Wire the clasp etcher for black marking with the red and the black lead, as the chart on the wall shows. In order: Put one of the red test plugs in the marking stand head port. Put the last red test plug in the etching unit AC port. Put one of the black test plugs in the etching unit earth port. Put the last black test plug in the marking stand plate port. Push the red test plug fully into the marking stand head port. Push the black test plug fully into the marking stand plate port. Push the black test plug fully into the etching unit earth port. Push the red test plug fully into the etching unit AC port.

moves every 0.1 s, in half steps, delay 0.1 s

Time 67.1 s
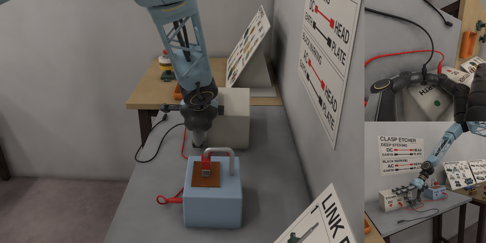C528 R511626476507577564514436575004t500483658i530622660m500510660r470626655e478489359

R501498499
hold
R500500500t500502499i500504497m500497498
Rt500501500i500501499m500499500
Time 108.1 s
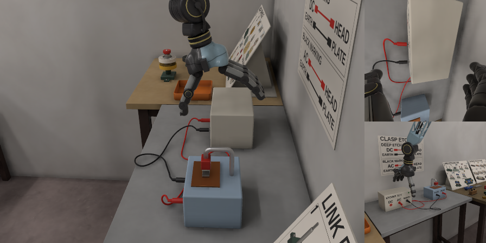C528 R526605474531595496594469487152t500389663i530609666m500609665r470609666e432451458

hold
hold
R501518501
R504534501
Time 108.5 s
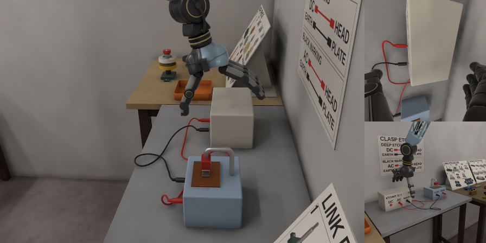C528 R526606474531595496594469487152t500389663i530609666m500609665r470609666e432452459

R503546500
R501546499
R501538499
R500530500
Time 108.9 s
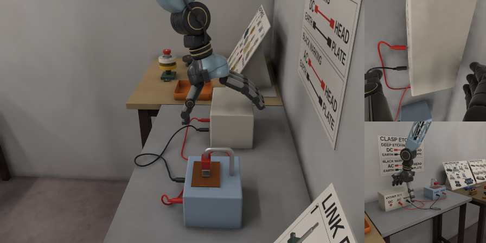C528 R526615474531595496594469488152t500389663i530609666m500609665r470609666e436458461

R500516500
hold
Rt500500501
hold
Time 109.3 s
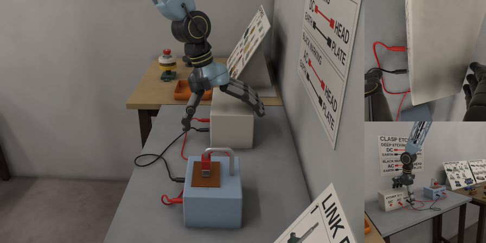C528 R526618474531595496594469487152t500389663i530609666m500609665r470609666e437459461

Rt500501501
Rt500504503i500499502m500498502r500497503
R500504500t500507505i500495504m500494505r500493505
R500506500t500510507i500491507m500491507r500490507
Rt500512508i500489508m500489508r500488508
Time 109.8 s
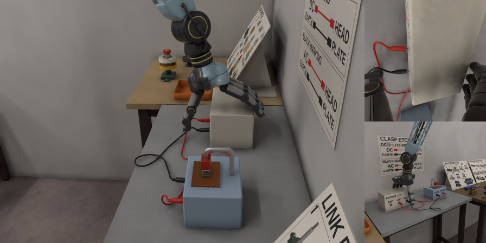C528 R526619474531595496594469487152t500391666i530607668m500606668r470605669e438460462

Rt500513508i500496503m500499500r500499500
Rt500514507i500501499
Rt500504502i500495503m500495503r500494503
Rt500509504i500490505m500490506r500490506
